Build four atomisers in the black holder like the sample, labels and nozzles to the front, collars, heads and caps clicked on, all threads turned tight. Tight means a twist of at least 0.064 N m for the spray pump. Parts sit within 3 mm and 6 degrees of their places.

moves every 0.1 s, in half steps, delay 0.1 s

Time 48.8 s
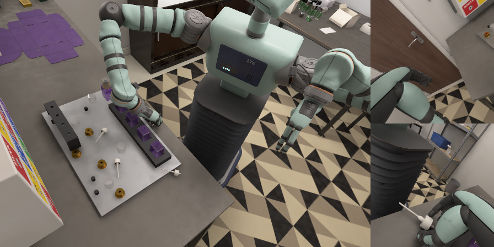C550 R494691399509596525593501463017t513519604i513560605m505537563e451609452 L585617338500600500550500587081t513510603i518411604m503410605e669593349

Ri500496500
Rt500504500i500496500
Rt500504500i500496500
Ri500496500
Rt500504500i500498500
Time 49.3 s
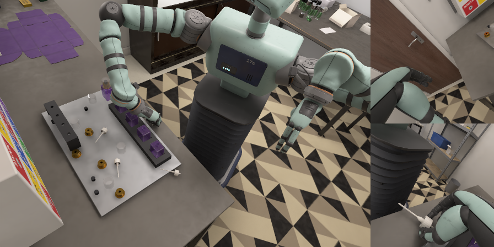C550 R494691399509596525593501463010t513524604i513555605m505537563e451609452 L585617338500600500550500587081t513510603i518411604m503410605e669593349

Rt500502499i500497499
Rt500506498i501493498m500500498
R501494502t500510497i501490497m500500497
R501476502
R501456502497498499500i502490497m500500497
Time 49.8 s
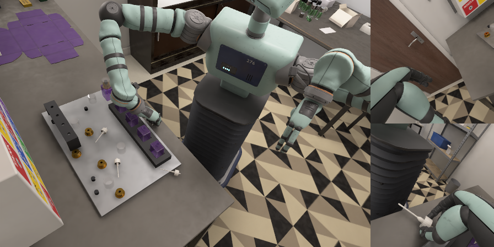C550 R494690399509596525593501463007t513525604i513553605m505537560e451608453 L585617338500600500550500587081t513510603i518411604m503410605e669593349

R503440498483496506500t501510497i502490497
R506436494463494513500m500500497
R506446494448492518500
R505458492440490520500
R505468492437488519500m500500497
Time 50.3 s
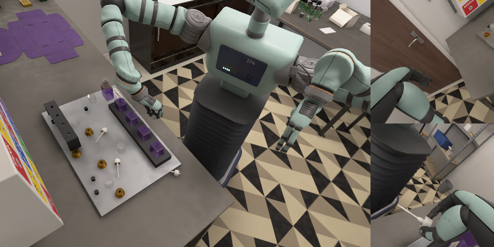C550 R494676396498600494595500468007t513525604i514553605m505537557e451601468 L585617338500600500550500587081t513510603i518411604m503410605e669593349

R506476494438488517500
R506482494437490515500e509498553
R504486495437490515500m500501498
R502488496451492511500
R503492498465494507500
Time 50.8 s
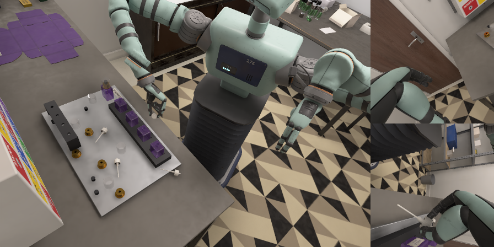C550 R495670392487579440598500478007t513525604i514553605m505537553e453601482 L585617338500600500550500587081t513510603i518411604m503410605e668593349

R503494498473494505500
R503494498474496504500
R503496498474496504500
R503496498475496506500
R503496501477496505500
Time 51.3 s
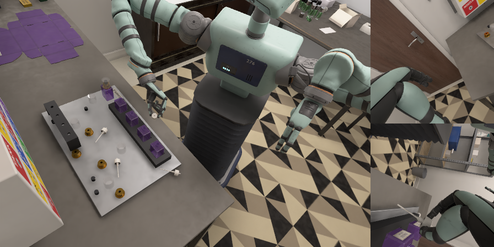C550 R495669391486560421598499483008t513525604i514553605m505538553e453608488 L585617338500600500550500587081t513510603i518411604m503410605e668593349

R502496499477496505500
R502496499477496505500
R502496499479496503500t502510497e509572530
R501496497480496502500
R500494496480494502500
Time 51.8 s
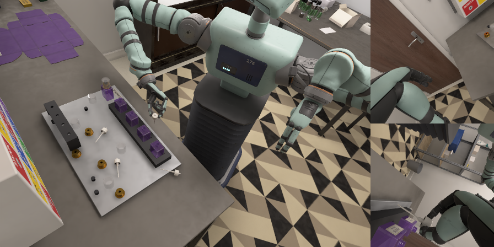C550 R496668390488543410599500487007t513525604i514553605m505538553e455624496 L585617338500600500550500587081t513510603i518411604m503410605e668593349

R501490495482492501500
R502488492482490501500e517574513
R502488487484488500500e519580505
R501486483487484501500e517576490
R502472461491464501500e501568443
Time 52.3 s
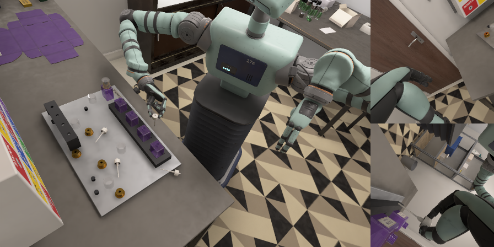C550 R496665386497528404600499496007t514525604i514553605m505538553e459644499 L585617338500600500550500587081t513510603i518411604m503410605e668593349

R501460436497444499500e486560387
R504458421500440500500e486548352
R508464416501446502500e494532343
R510478428501460502500e507520368
R509490445499478503500e513516406
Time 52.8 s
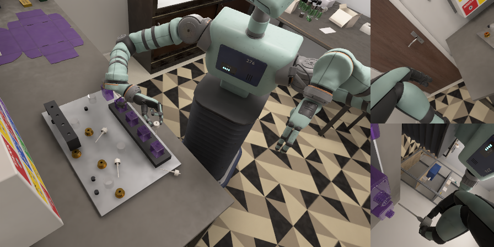C550 R497657370538525411592499539007t514525604i514553605m505538553e457654470 L584617338500600500550500587081t513510603i518411604m503410605e668593349

R507494473499492503500e511510452
hold
hold
hold
hold
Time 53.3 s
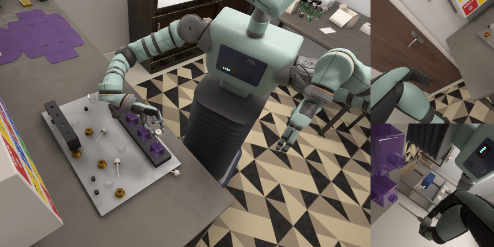C550 R499656362547526415588500548007t514525604i514553605m505538553e459656458 L585617338500600500550500587081t513510603i518411604m503410605e669593349

hold
R503512501
R504526502501500502500
R502530503
R501530502
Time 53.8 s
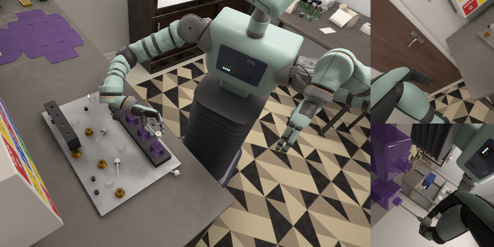C550 R499660362546527416588500548007t514525604i514553605m505538553e460659458 L585617338500600500550500587081t513510603i518411604m503410605e669593349

R501532502
R501532502
R501530502
R501526502
R501514502
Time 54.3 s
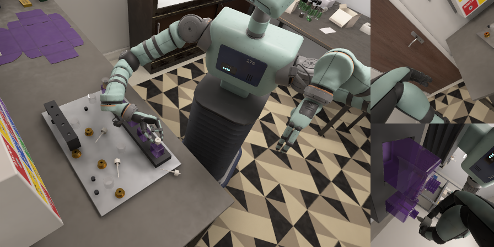C550 R499669362547527416588500548007t514525604i514553605m505538553e463663459 L585617338500600500550500587081t513510603i518411604m503410605e669593349

hold
hold
hold
R500500504502500499500
R500504504
R499506503
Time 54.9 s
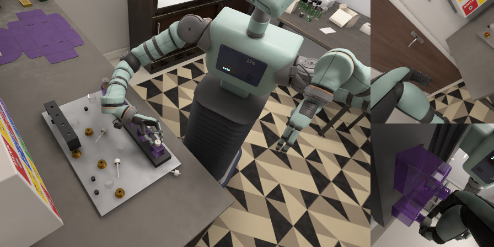C550 R499671362547527416588499548007t514525604i514553605m505538553e463664459 L585617338500600500550500587081t513510603i518411604m503410605e669593349

R501504502
R502502503
hold
R501498502501500502500
hold
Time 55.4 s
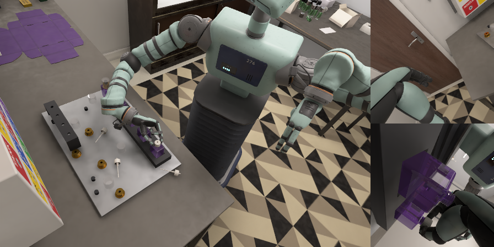C550 R499672362547527416588499548008t513525604i513553605m505538553e463664459 L585617338500600500550500587081t513510603i518411604m503410605e669593349

hold
R501498502500498500500t501507498i500493498
Rt500502499i500498499
Rt500499500i500501500
Rt500499500
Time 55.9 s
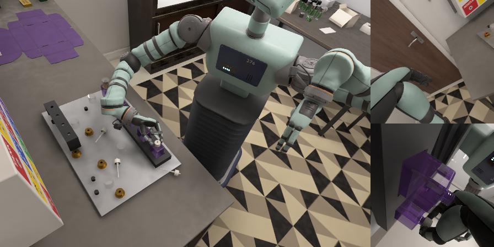C550 R499673362547528416587500549009t513524604i513554605m505538553e463664459 L585617338500600500550500587081t513510603i518411604m503410605e669593349

R501496502500498500500t501499500i501502500
R501492502t501498500i501502500
R501474502t500494500i500506500m500500501e492486498
R499454503500504500500t500492500i500507500m500499505e487478501
R490458506i499506500m500498506e487480506
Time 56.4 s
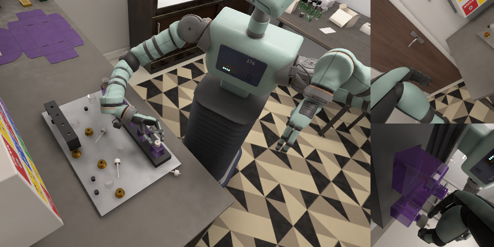C550 R499669362548528417587499549016t513520604i513558605m505538553e462662458 L585617338500600500550500587081t513510603i518411604m503410605e669593349

R473472514498504501500m500499506e489484513
R444480524498514501500m500500505e493496535
R419484537499526498500i500501500e498504555
R406490545499540498500
R401494548500552500500m500500501
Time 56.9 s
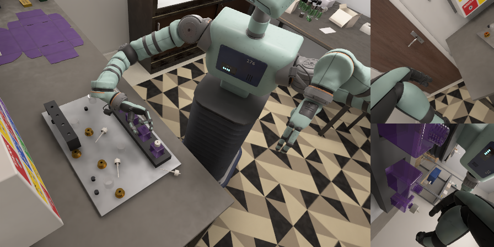C550 R481663370530527409595499531023t513515604i513563605m505536562e460659472 L585617338500600500550500587081t513510603i518411604m503410605e669593349

R406502545500558500500
R415506537503558501500
R437506527521544499500
R456504517540530497500
R465504512552524494500e457400498
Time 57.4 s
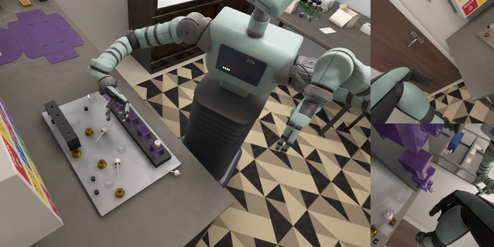C550 R460665378488542410599499487023t513515604i513563605m505536562e459652489 L585617338500600500550500587081t513510603i518411604m503410605e669593349

R465508512557522489500e460398484
R460518515556522488500
R458530516551520488500
R469538511536514490500
R483538506520506495500
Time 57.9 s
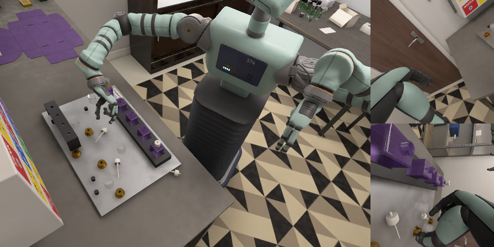C550 R449674383481579442595499468023t513515604i513563605m505536562e452634483 L585617338500600500550500587081t513510603i518411604m503410605e669593349

R495524503508502498500
hold
hold
hold
R501496502
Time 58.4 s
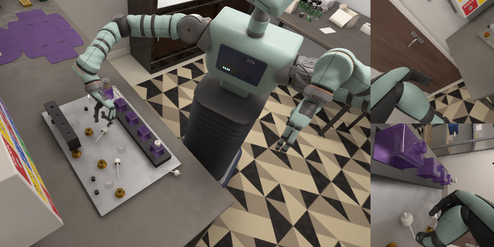C550 R448677383482582445595500467023t513515604i513563605m505536562e452636482 L585617338500600500550500587081t513510603i518411604m503410605e669593349

hold
R501500502506500499500
R502508499517502497500
R502520496520502495500
R502530499517502494500
R501534502514502496500
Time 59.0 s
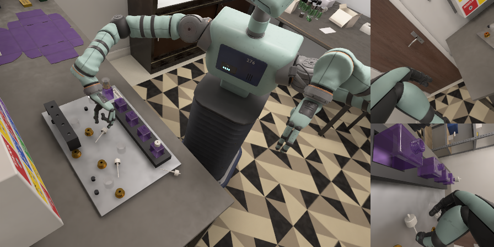C550 R448681383484588455594500467023t513515604i513563605m505536562e452636477 L585617338500600500550500587081t513510603i518411604m503410605e669593349

R501534502506500499500
R503526501
hold
hold
R501496502
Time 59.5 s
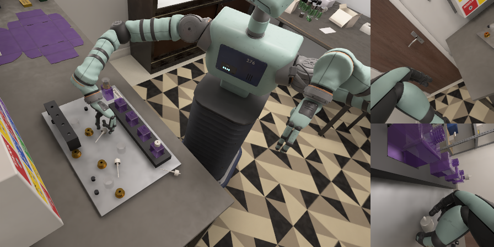C550 R448688383485590459594500466023t513515604i513563605m505536562e452639475 L585617338500600500550500587081t513510603i518411604m503410605e669593349

hold
Rt500504500i500496500
hold
Rt500504500i500496500
Rt500503500i500496500
Rt500503500i500496500
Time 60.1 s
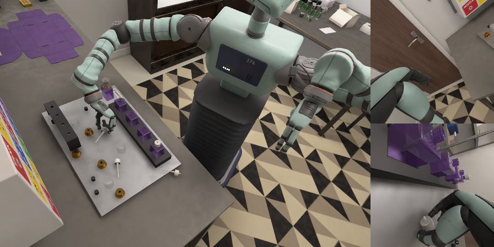C550 R448688383485590459594500466016t513519604i513559605m505536562e452639475 L585617338500600500550500587081t513510603i518411604m503410605e669593349

Rt499503500i500496500
Rt499503500i500496500
Rt500503500i500496500
Rt500503500i500496500
Rt500503500i500496500
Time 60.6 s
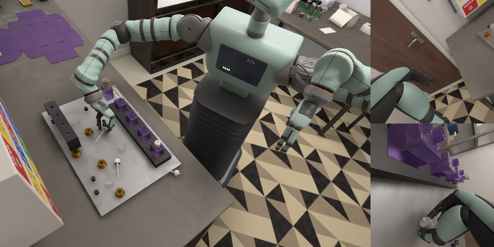C550 R448688383485590459594500466010t513523604i513553605m505536562e452639475 L585617338500600500550500587081t513510603i518411604m503410605e669593349

Rt500501500i500499500
Rt500505499i500495498m500500499
Rt501509498i502491497m500500497
Rt501510498i502490497
R501486502t501511497m500500497
R501466502i501490497m500500497
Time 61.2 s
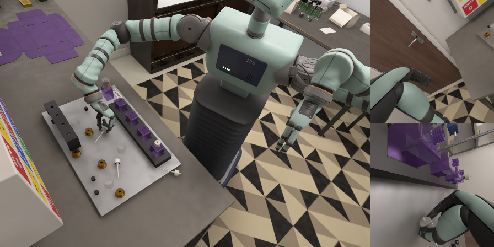C550 R448687383485590459594500466008t513524604i514552605m505536559e452639476 L585617338500600500550500587081t513510603i518411604m503410605e669593349

R512456500504504500500
R530460496511512496500m500500497
R543462493522524489500
R543460490532536483500
R540460490538544477500m500500498
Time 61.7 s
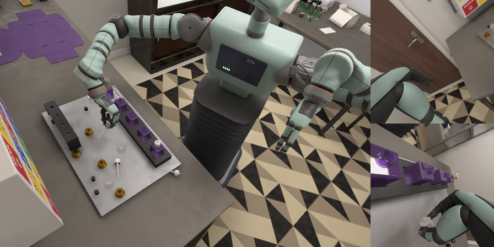C550 R456677382486596476587501451008t513524604i513552605m506537555e450630473 L585617338500600500550500587081t513510603i518411604m503410605e669593349

R536464490537546473500
R531466493536548467500
R525470494534548463500m500501499
R523472495528548462500
R523474495526548461500
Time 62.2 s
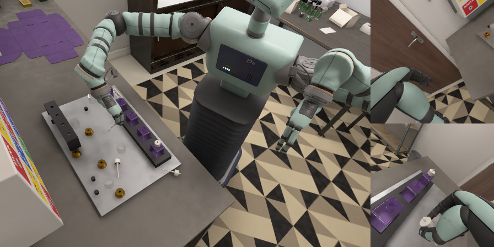C550 R463670380510599508561500420008t513524604i513552605m506537554e449625467 L585617338500600500550500587081t513510603i518411604m503410605e669593349

R521474497524546458500
R520476498520546455500
R521478499514548454500e500492519
R522478501509548453500
R523478503504548453500
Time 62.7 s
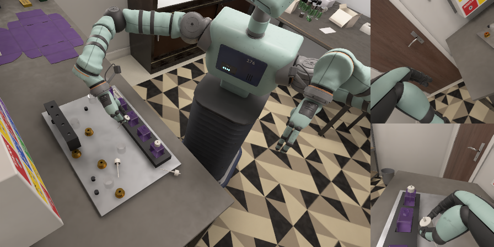C550 R471663379558581509515500401008t513524604i513552605m506538553e449622471 L585617338500600500550500587081t513510603i518411604m503410605e669593349

R527478502502546452500e504516542
R532478502497546453500e507532547
R539478502494546455500e510536552
R543482502492540460500e512536547
R545488501492528472500e510534529
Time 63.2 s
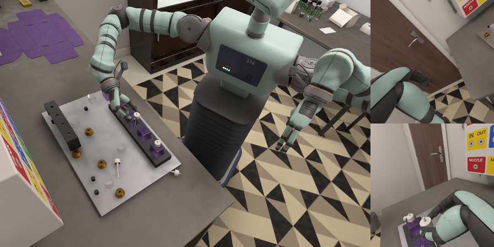C550 R481657378584550476473501404008t513524604i513552605m506538553e451628484 L585617338500600500550500587081t513510603i518411604m503410605e669593349

R535494500492516484500
R518498499496508493500
R504498500499502498500
hold
hold
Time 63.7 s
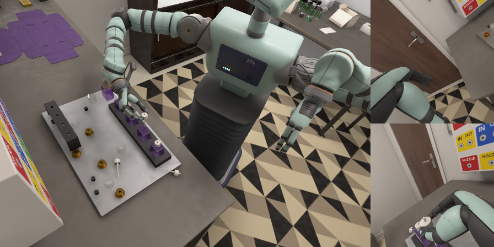C550 R485656378585542468465500406008t513524604i513552605m506538553e452630487 L585617338500600500550500587081t513510603i518411604m503410605e669593349

R501514502499500503500
R500532500500500504500
R500540500
R500542500
R503540501
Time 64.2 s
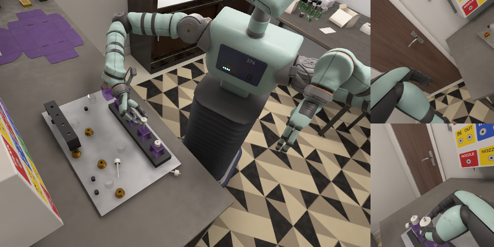C550 R485665377584544468465500406008t513524604i513552605m506538553e453636486 L585617338500600500550500587081t513510603i518411604m503410605e669593349

R503534501
R501520502
hold
hold
hold
R501500502501500502500
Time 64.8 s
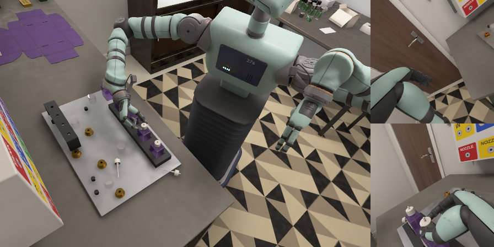C550 R485670377584544469465500406008t513524604i513552605m506538553e454640486 L585617338500600500550500587081t513510603i518411604m503410605e669593349

R501504502
R501506502
R501506502
R503502501
hold
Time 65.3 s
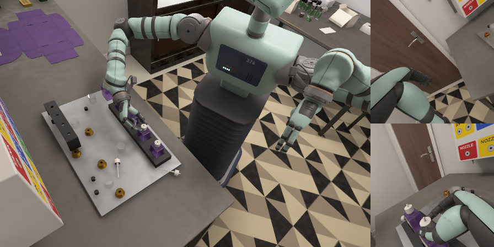C550 R485672377584545469465500406008t513524604i513552605m506538553e454641485 L585617338500600500550500587081t513510603i518411604m503410605e669593349

R501496502498500501500
hold
hold
Rt500507498i501492498
R503496501500498500500t500502499i500497499
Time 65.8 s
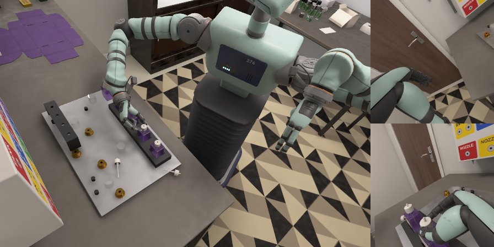C550 R485672377584545468465499406008t513524604i513552605m506538553e454641485 L585617338500600500550500587081t513510603i518411604m503410605e669593349

Rt500499500i500501500
Rt500499500
R501496502500498500500t500499500i500502500
R501494502t500498500i500502500
R501474502500502500500t500494500i500507500m500500501
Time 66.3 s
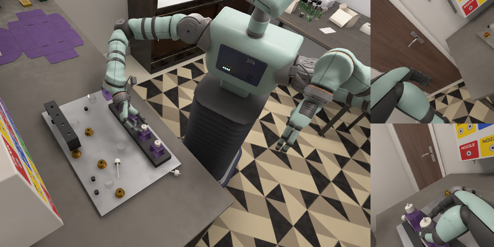C550 R485672377584545470467499406012t512522604i513555605m506538553e454642485 L585617338500600500550500587081t513510603i518411604m503410605e669593349

R500456500501502502500t500493500i500509500m500499504
R496460493501496506500m500499506
R490474483503488512500m500499506
R485486474507474524500m500500505
R484494470509464534500
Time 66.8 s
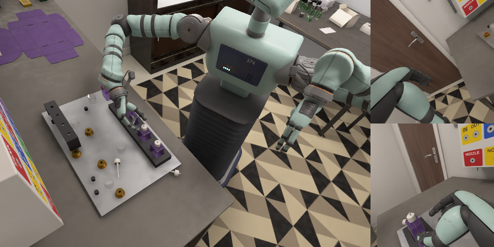C550 R483664374582554479476499403022t512515604i513564605m506536560e452635479 L585617338500600500550500587081t513510603i518411604m503410605e669593349

R488498472507458543500
R490498476502456546500
R493498481498454548500
R495498484496454547500
R495500484490454546500m500500501
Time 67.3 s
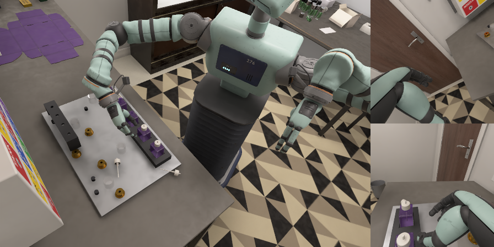C550 R479666368554584510518499402023t512515604i513564605m506536562e451633460 L585617338500600500550500587081t513510603i518411604m503410605e669593349

R498500485487454545500
R499502487484454543500
R498500489480456540500
R497500490475454541500
R498502492472454538500
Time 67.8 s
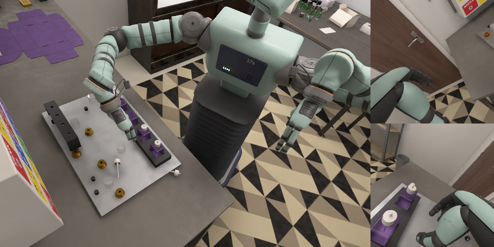C550 R476667365516598510555499417023t512515604i513564605m506536563e452633451 L585617338500600500550500587081t513510603i518411604m503410605e669593349

R496504493470456535500e502510496
R494506494467456531500
R494506494465454528500
R494506494462454525500
R493506492460454522500
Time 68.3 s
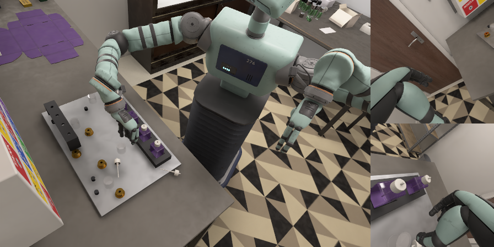C550 R474670361487596475588500452023t512515604i513564605m506536563e453639452 L585617338500600500550500587081t513510603i518411604m503410605e669593349

R490508492459454518500
R488510491462452511500
R484512489467448508500
R479516480481444504500
R476516472494444501500
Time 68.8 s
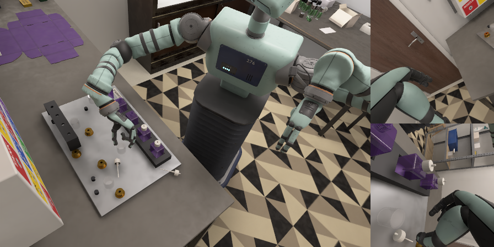C550 R470673357496582443600500493023t512515604i513564605m506536563e455647453 L585617338500600500550500587081t513510603i518411604m503410605e669593349

R476516468498454501500
R480514470499468503500
R489508486501484502500
hold
hold
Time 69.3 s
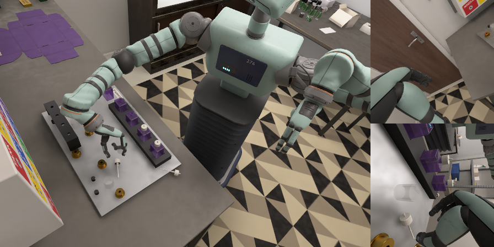C550 R466677350514582444597499524023t512515604i513564605m506536563e461645435 L585617338500600500550500587081t513510603i518411604m503410605e669593349

hold
R501520502498502501500
R501544502
R501550502498500501500
R501542502
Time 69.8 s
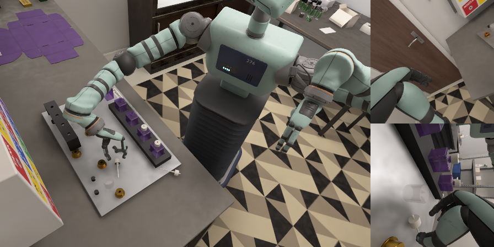C550 R466685350514581443597500524023t512515604i513564605m506536563e462649435 L585617338500600500550500587081t513510603i518411604m503410605e669593349

R501524502
hold
hold
hold
Rt500505500i500495500
hold
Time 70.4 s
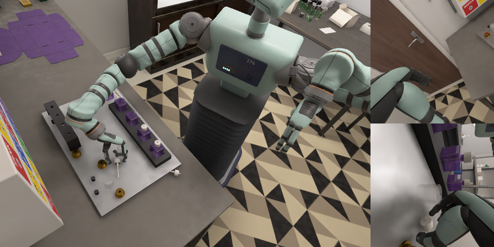C550 R466688350513581443597501524021t512516604i513563605m506536563e463650435 L585617338500600500550500587081t513510603i518411604m503410605e669593349

Ri500495500
Rt500503500i500495500
Rt500503500i500495500
Rt500503500i500495500
Rt500503500i500495500
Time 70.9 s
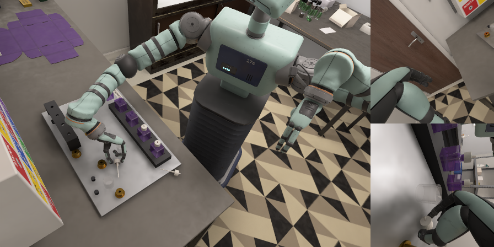C550 R466688350513581443597501524012t513521604i513555605m506536563e463650435 L585617338500600500550500587081t513510603i518411604m503410605e669593349

Rt500503500i500495500
Rt500504500
Rt500503500i500496499m500500499
Rt500507498i501493497m500500498
Rt501510497i502489496m500500497
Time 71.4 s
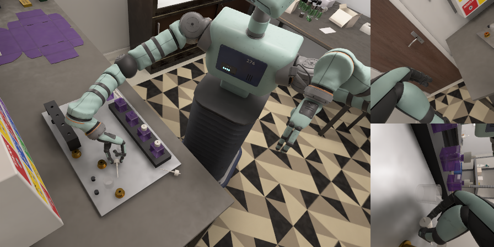C550 R466688350513581443597501524009t512523605i513552605m506537562e463650435 L585617338500600500550500587081t513510603i518411604m503410605e669593349

R502486503
R502466503t501511497m500500497
R502448511500510500500
R507436526500526500500m500500497
R509436541500544500500
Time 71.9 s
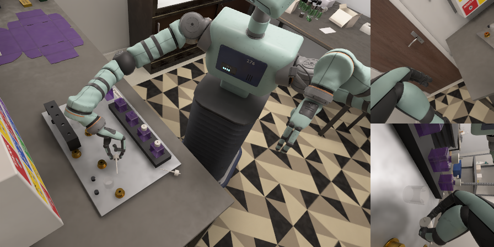C550 R466678352507581442599501514008t513523604i513551605m506537558e459648442 L585617338500600500550500587081t513510603i518411604m503410605e669593349

R513446548502556499500
R513456546512558497500m500500497
R511466533528552492500
R507474524541546487500
R505476520545544482500m500501498
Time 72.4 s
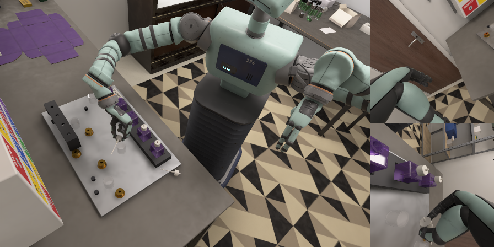C550 R468668363485591462594501465008t513523604i513551605m506537554e452640457 L585617338500600500550500587081t513510603i518411604m503410605e669593349

R503476521545544478500
R503476524544544471500
R501478525540544469500
R501480525539544467500
R501482525535544465500
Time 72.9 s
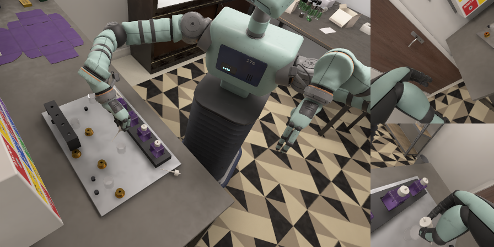C550 R469663371504600504571500430009t513523604i513551605m506538553e450629455 L585617338500600500550500587081t513510603i518411604m503410605e669593349

R499482526533544462500
R499482529529542459500
R500484531525542457500
R500486535522544454500
R500486539517544455500
